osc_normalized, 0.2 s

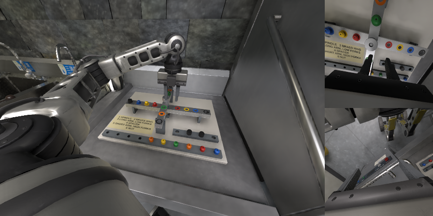R 210 -280 297, 0 0 -100, 0 100 0, 110. L 446 289 153, 1 0 -100, 47 -88 0, 35. Base. Head 40 38. Camera 106 56 415, 60 51 -62, 64 -77 0

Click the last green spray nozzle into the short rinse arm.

[0.000, 0.000, 0.000, 0.000, 0.000, 0.000, -1.00, -0.202, -0.207, -0.045, 0.000, 0.000, 0.000, 0.36, 0.000, 0.000, 0.000, 0.000, 0.000]
